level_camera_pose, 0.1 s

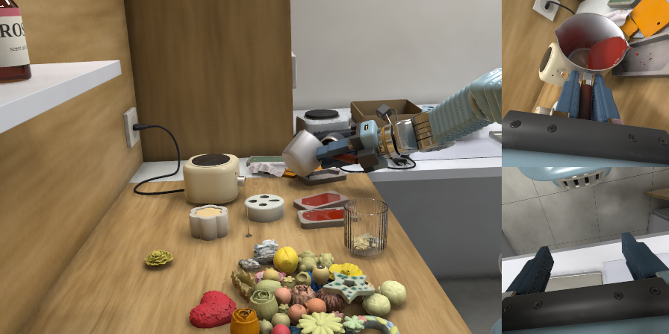R 674 161 994, 0 100 0, -100 0 1, 94. L 142 310 1010, -88 30 36, 41 87 28, 20. Camera 384, -2 30 95, 100 5 0
R668540498500600500400500501094 L535577503412530536541587528020

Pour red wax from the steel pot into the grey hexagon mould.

R669540498500600500400500501094 L536578503411528535538589525000
